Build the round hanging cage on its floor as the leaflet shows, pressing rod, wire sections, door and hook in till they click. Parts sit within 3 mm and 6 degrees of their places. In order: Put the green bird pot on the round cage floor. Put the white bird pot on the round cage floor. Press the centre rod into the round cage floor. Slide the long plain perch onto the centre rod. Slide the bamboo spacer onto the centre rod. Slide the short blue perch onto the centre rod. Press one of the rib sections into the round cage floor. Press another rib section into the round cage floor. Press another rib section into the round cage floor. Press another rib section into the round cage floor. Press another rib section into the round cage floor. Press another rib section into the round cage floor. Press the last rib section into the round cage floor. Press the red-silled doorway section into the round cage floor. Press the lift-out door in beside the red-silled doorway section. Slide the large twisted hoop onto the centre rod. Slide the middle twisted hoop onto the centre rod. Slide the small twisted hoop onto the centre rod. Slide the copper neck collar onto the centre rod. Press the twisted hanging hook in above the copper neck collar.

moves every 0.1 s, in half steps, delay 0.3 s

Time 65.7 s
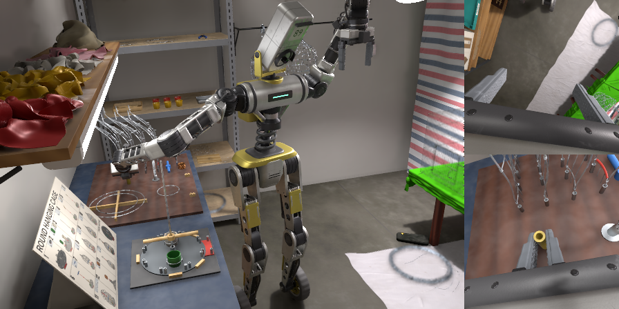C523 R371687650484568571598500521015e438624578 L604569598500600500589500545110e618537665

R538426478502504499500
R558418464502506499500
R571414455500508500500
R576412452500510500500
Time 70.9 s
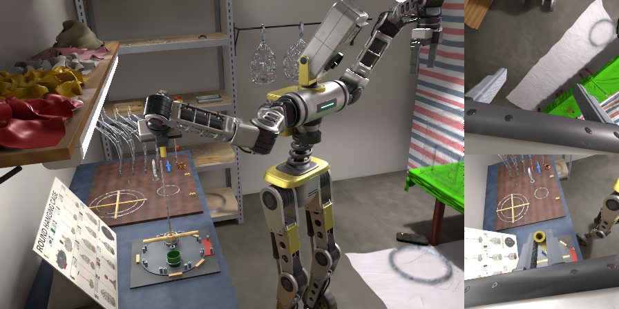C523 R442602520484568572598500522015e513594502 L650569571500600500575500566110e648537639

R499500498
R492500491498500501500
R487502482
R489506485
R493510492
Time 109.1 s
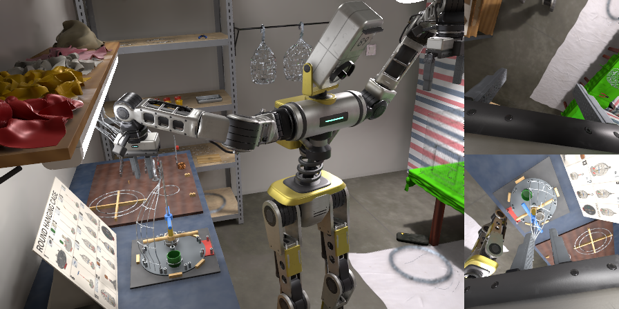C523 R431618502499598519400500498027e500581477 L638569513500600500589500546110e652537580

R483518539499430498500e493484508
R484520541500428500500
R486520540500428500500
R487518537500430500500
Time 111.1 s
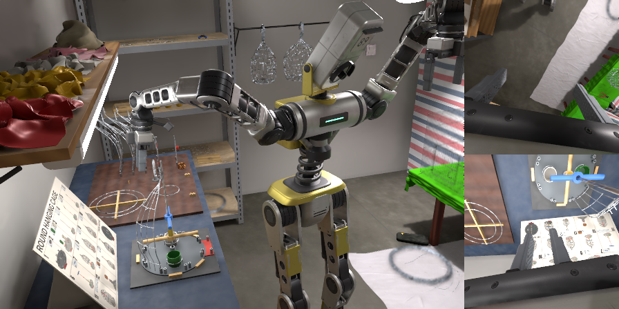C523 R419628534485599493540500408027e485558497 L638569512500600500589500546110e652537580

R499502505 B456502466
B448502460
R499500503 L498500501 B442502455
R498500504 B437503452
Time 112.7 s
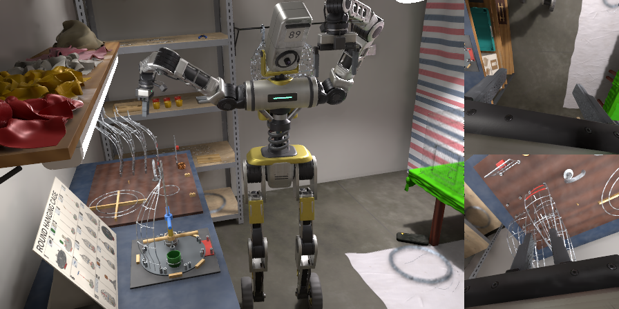C523 R393628688483599501495500400027e435558625 L578569570500600500600500501110e621537624

R499500494
hold
hold
hold
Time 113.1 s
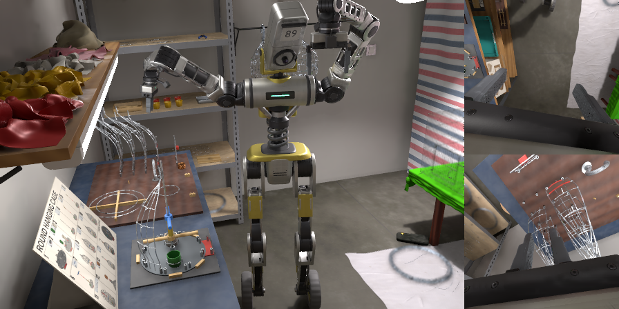C523 R394628701483599501491500400027e433558636 L575569576500600500600500497110e619537628

L500500500
hold
hold
hold
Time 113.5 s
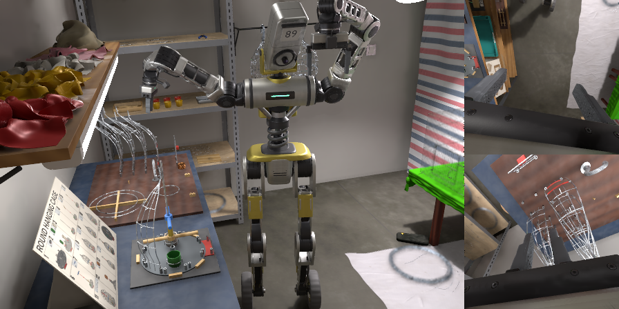C523 R394628700483599502491500400027e434558635 L575569576500600500600500497110e620537627

R493508504500496500500
R482516508500490500500
R464530518500480500500
R452544525500472500500
R449548527500470500500
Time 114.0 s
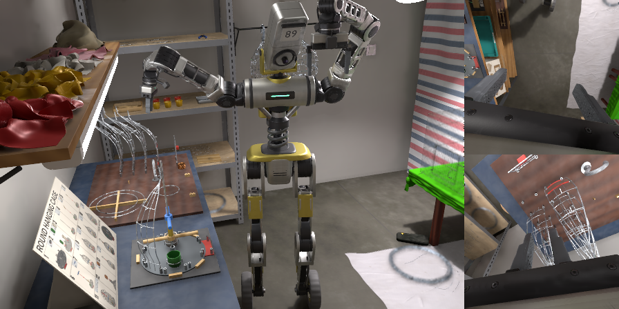C523 R393628700483599501492500400027e433558636 L575569576500600500600500497110e620537628

R452542525500474500500e461548536
R464530518500480500500e468548521
R479518512500488500500e481532511
R491508505
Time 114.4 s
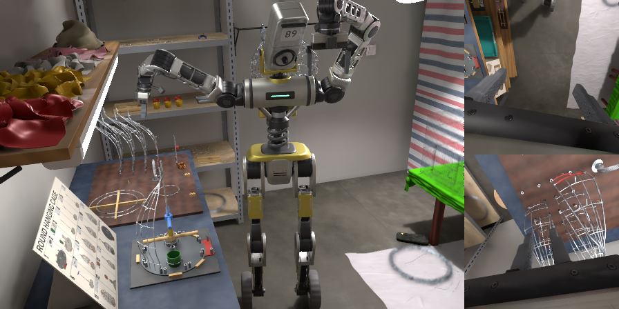C523 R384637705484599498511500401027e427563645 L575569576500600500600500497110e620537628

hold
hold
hold
R495518499
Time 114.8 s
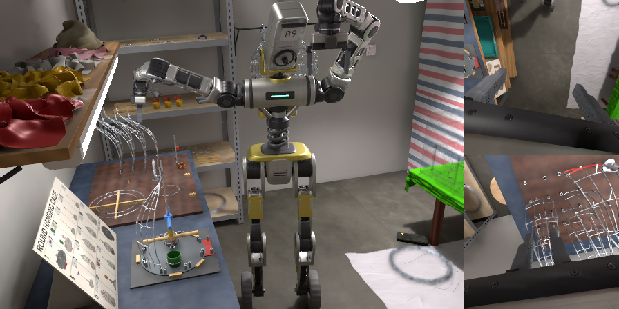C523 R379641708485599496521500402027e422570648 L575569576500600500600500497110e620537628

R491536496
R491548496502500499500
R492550498
R495534499
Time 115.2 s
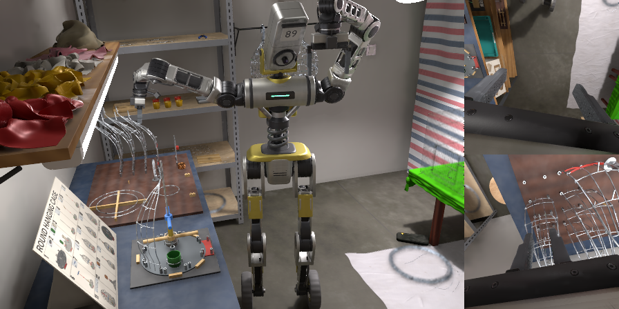C523 R378644707484599496520499402027e422571649 L575569576500600500600500497110e620537628

R497516499
hold
R500502500
R500500500500500500473
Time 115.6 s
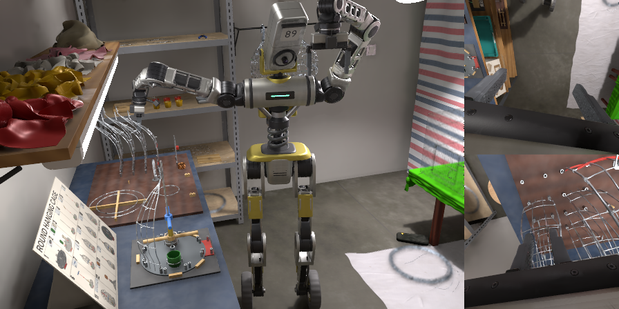C523 R377652707485599497520500402027e420575650 L575569576500600500600500497110e620537628

R500500500
hold
hold
hold
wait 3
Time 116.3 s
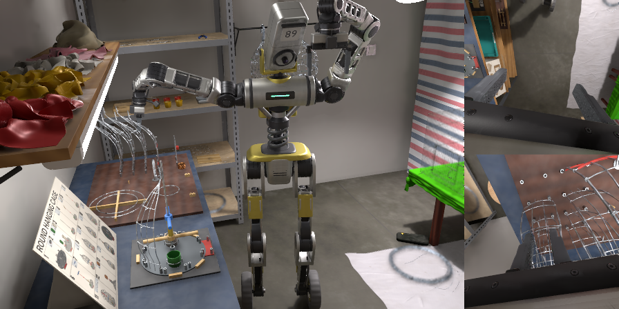C523 R377653707485599497520500402022e420575650 L575569576500600500600500497110e620537628

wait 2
R497482499
R500460500
R518440503
R543430510
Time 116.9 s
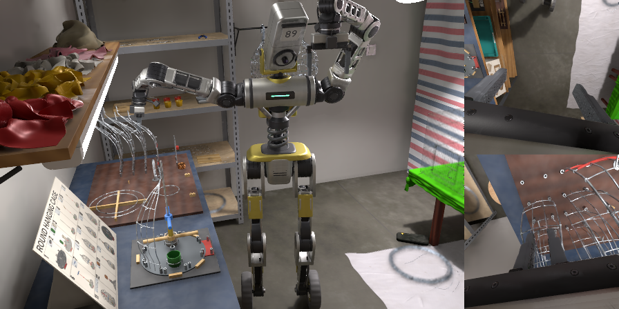C523 R377652707485599497520500402021e420575650 L575569576500600500600500497110e620537628

R566420515e524456486
R582416518
R589416518
R593418521
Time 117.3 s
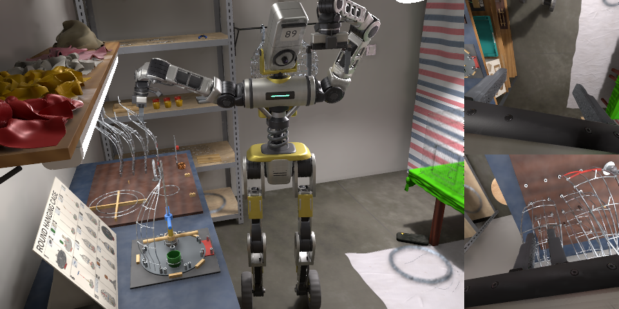C523 R383639708485599497520500402021e422570647 L575569576500600500600500497110e620537628

R595428521
R599444519500502500500
R602476513500508500500
R601510504499518498500
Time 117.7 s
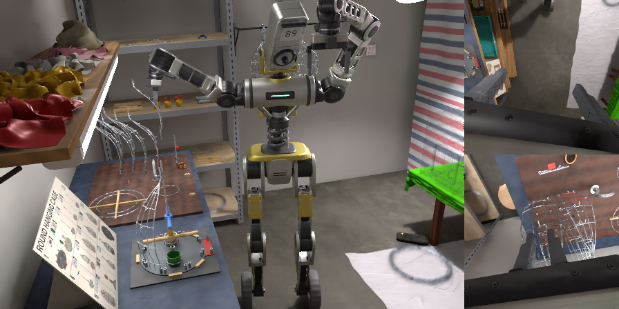C523 R402621712484599497520500402021e428561644 L575569576500600500600500497110e620537628

R585542491499532498500
R566558483502542499500
R546550483502536499500
R527534487499524498500
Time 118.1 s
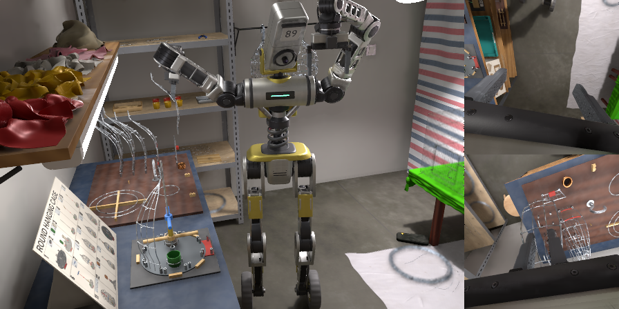C523 R424618714483599498511500401021e432556644 L575569576500600500600500497110e620537628

R512516493
hold
R500500500500500500500
hold
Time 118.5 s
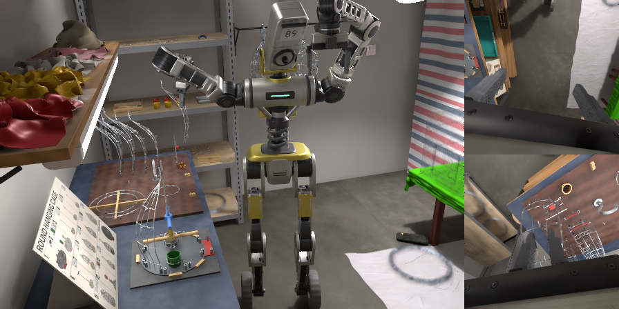C523 R432627711484599502488500401021e431559640 L575569576500600500600500497110e620537628

B501500500
B506500503
B516500509
B529500515
B540501520
B550501524
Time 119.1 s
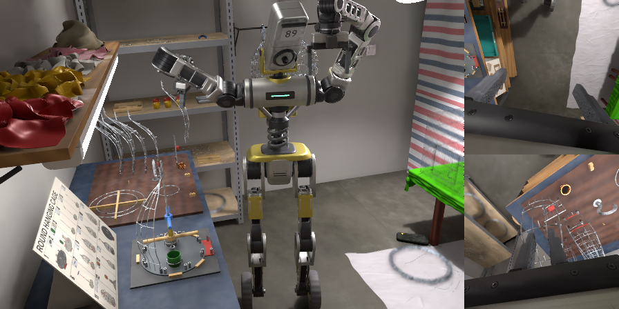C523 R432628709484599501488499401021e431560638 L576569575500600500600500498110e620537627

B557501528
R501500497 B561502531
B564502533
R502498499 L503500501 B565502533
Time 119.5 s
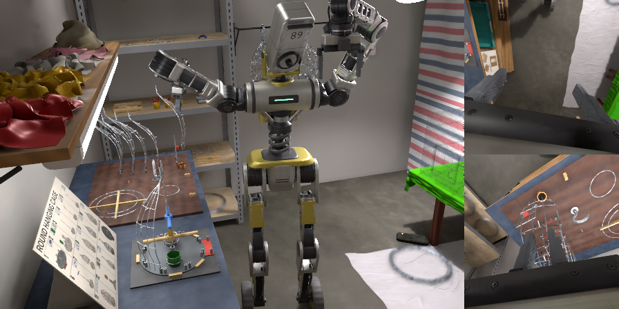C523 R430627683484599500494500400021e433560616 L582569558500600500600500504110e622537615

B563502532
B559502530
B552501527
B544501522
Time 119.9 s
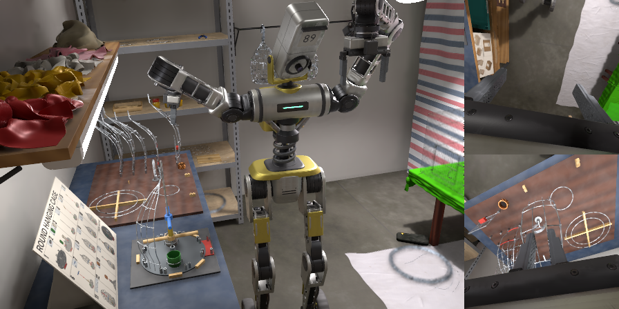C523 R430627643484599499504500400021e439560577 L594569534500600500599500514110e628537595

B535501517
B524501512
L499500503 B512500507
L498498504
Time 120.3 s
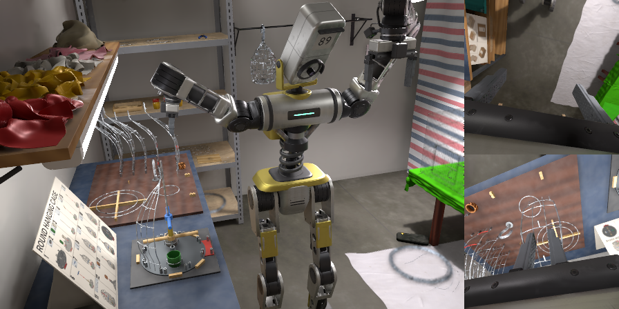C523 R433627612484599498512500401021e448560545 L604569516500600500598500522110e634537579

hold
hold
hold
hold
